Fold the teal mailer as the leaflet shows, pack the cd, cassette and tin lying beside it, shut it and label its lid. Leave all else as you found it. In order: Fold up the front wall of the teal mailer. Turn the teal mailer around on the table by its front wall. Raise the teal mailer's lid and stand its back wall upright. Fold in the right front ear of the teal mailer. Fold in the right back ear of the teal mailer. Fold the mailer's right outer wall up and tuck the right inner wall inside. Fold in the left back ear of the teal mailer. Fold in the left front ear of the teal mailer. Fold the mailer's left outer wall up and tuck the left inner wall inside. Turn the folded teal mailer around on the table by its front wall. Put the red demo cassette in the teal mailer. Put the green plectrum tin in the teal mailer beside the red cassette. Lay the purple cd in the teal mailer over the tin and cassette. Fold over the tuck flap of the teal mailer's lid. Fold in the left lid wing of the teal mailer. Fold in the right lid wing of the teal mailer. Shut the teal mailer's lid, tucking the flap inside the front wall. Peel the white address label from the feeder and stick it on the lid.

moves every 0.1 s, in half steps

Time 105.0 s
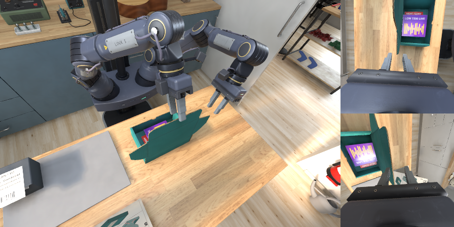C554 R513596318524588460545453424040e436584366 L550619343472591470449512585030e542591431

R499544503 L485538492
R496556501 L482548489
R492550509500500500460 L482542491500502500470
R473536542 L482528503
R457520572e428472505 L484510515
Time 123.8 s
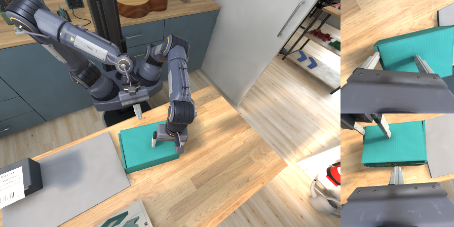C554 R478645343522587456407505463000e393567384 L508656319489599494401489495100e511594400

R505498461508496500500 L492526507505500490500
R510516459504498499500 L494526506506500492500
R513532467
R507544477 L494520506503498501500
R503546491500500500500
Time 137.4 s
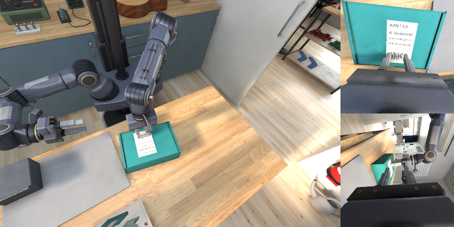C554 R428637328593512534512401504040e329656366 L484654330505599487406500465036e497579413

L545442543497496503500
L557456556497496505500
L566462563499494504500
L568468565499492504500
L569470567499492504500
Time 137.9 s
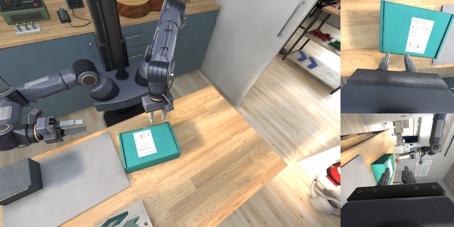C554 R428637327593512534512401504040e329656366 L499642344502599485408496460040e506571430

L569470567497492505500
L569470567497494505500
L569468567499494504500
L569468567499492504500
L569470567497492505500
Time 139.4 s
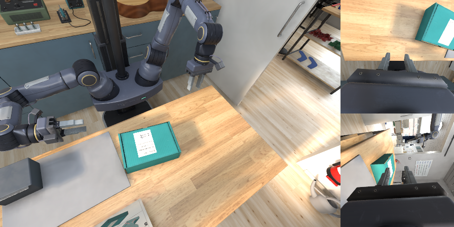C554 R428637327593512534512401504040e329656366 L536626378496598481415487449040e514567464

hold
hold
L499500503
hold
hold
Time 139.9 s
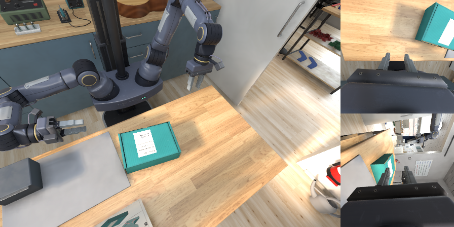C554 R428637327593512534512401504040e329656366 L535627378496598481415487449040e514567464

L501500502
hold
hold
hold
hold
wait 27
done
